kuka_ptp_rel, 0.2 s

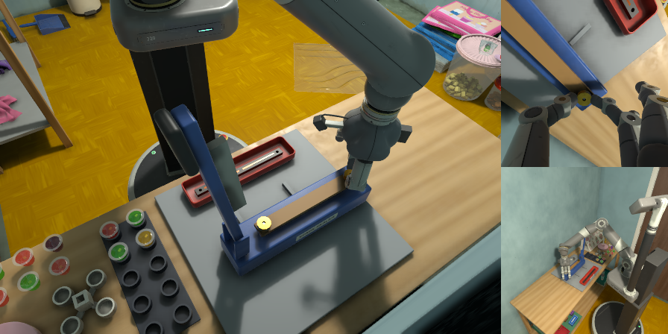R joints 3 56 51 94 -66 65 -104, 551 315 116, -3 2 -100, -88 47 4, 20, tips 0 -24 176, 30 97 175, 0 20 178, -30 97 176. Torso joints 796. Base. Camera 893 -7 686, -58 17 -80, 28 96 0

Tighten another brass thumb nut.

PTP_REL {A1 0.01, A2 -0.03, A3 -0.07, A4 0.10, A5 -0.01, A6 -0.24, A7 0.53}
GRIP(5.1)
SET_index({index_x 0.0, index_y -1.4, index_z 0.5})
